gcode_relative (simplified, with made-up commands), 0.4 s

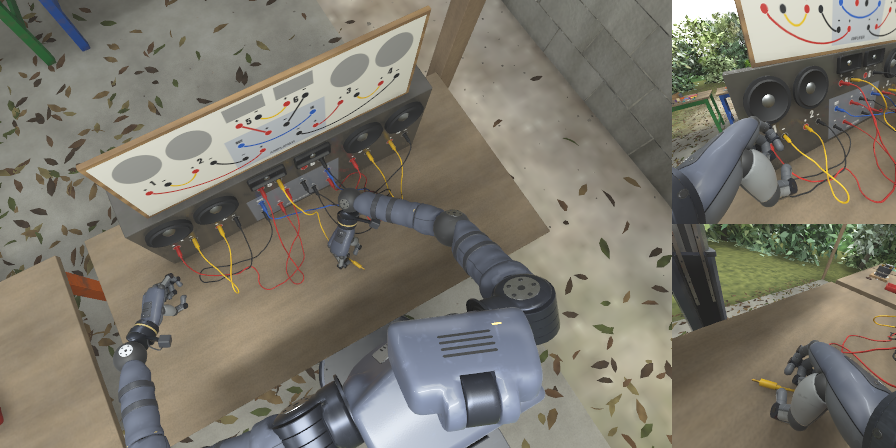R 395 -55 33, -37 -17 -91, -42 91 0, 12, tips 18 28 106, 17 66 108, 6 43 74, -10 40 66, -21 39 60. L 505 419 205, 16 -57 -81, -93 18 -31, 11, tips 17 -28 106, 17 -66 108, 6 -44 74, -10 -40 66, -21 -39 59. Base. Camera 171 118 1355, 25 -13 -96, -47 -88 0

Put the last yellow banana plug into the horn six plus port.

T1 G91 G1 X-13.6 Y-3.6 Z-21.5 A0.0 B0.0 C5.2 S11.9
T2 G91 G1 X0.0 Y0.0 Z0.0 A0.0 B0.0 C0.0 S11.4
